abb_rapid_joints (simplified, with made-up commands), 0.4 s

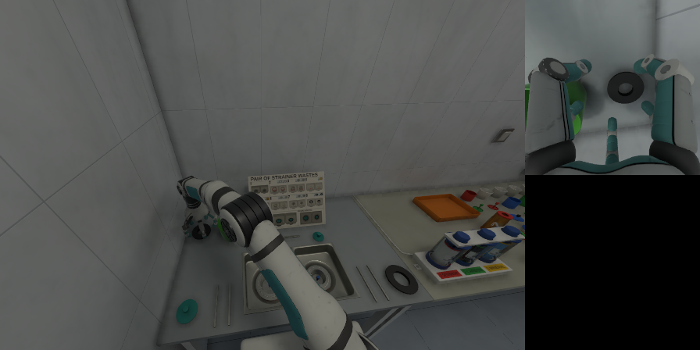R joints -36 52 62 0 66 13, 620 403 954, 0 0 -100, 92 38 0, 104, tips 0 -60 146, 57 -18 146, 35 48 146, -35 48 146, -57 -19 146. Torso joints 684. Base. Camera 30 178 1648, 81 -10 -57, -13 -99 0
MoveAbsJ [-35.7,52.3,61.6,-0.1,66.2,13.3], v10, fine, tool0;
g_MoveTo 103.9;
Set_thumb [0.0,-60.2,146.4];
Set_index [57.4,-18.2,146.0];
Set_middle [35.3,48.4,146.3];
Set_ring [-35.3,48.3,146.4];
Set_little [-57.2,-18.7,146.5];
Set_torso [684.4];
Set_base [0.0,0.0,0.0];

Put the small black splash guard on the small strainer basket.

MoveAbsJ [-35.1,65.9,41.6,-0.1,72.1,15.6], v200, fine, tool0;
g_MoveTo 104.5;
Set_thumb [0.0,-60.0,146.3];
Set_index [57.9,-18.2,146.0];
Set_middle [35.6,48.8,146.3];
Set_ring [-35.5,48.5,146.3];
Set_little [-57.9,-19.2,146.4];
Set_base [0.0,0.1,0.0];
